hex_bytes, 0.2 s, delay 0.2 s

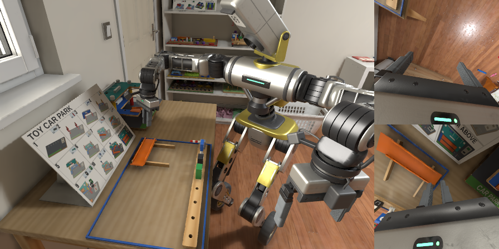R -170 499 847, -8 99 -7, -65 0 76, 20. L 245 373 278, 0 100 0, 99 0 11, 110. Base. Camera 613, 1 51 86, 100 -2 0

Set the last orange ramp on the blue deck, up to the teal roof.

89C73887C8748A0566D1F800800800800800800000800800800
